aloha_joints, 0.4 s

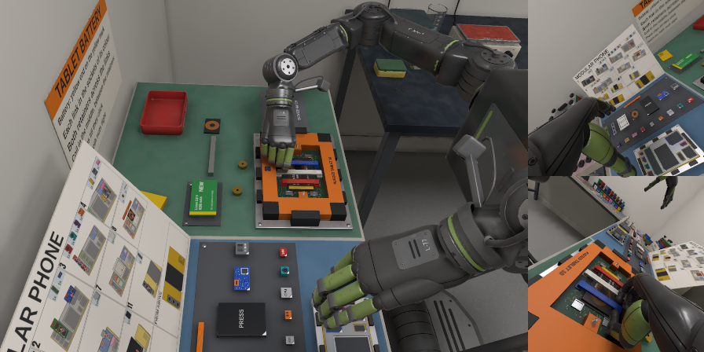R joints 87 55 -94 94 129 -57 -65, 461 -164 6, 0 16 -99, 0 99 16, 5, tips 18 32 106, 18 61 108, 7 44 74, -10 40 66, -22 39 60. L joints 113 70 -72 118 88 -97 47, 409 296 247, 0 0 -100, -100 0 0, 96, tips 15 12 123, 21 -106 124, 4 -106 125, -13 -107 122, -28 -104 102. Torso joints 334. Base. Camera 577 536 710, -7 -68 -73, -100 3 7
[1.977, 1.221, -1.255, 2.058, 1.542, -1.687, 0.824, 1.00, 0.015, 0.012, 0.123, 0.021, -0.106, 0.124, 0.004, -0.106, 0.125, -0.013, -0.107, 0.122, -0.028, -0.104, 0.102, 1.513, 0.961, -1.648, 1.645, 2.252, -0.998, -1.141, 0.05, 0.018, 0.032, 0.106, 0.018, 0.061, 0.108, 0.007, 0.044, 0.074, -0.010, 0.040, 0.066, -0.022, 0.039, 0.060, 0.334, 0.000, 0.000, 0.000]

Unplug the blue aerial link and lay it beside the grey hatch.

[1.977, 1.220, -1.255, 2.057, 1.542, -1.687, 0.824, 1.00, 0.015, 0.012, 0.123, 0.021, -0.106, 0.124, 0.004, -0.106, 0.125, -0.013, -0.107, 0.122, -0.028, -0.104, 0.102, 1.511, 0.961, -1.648, 1.646, 2.251, -0.997, -1.141, 0.00, 0.018, 0.037, 0.104, 0.019, 0.055, 0.106, 0.007, 0.044, 0.073, -0.010, 0.040, 0.066, -0.021, 0.038, 0.059, 0.334, 0.000, 0.000, 0.000]
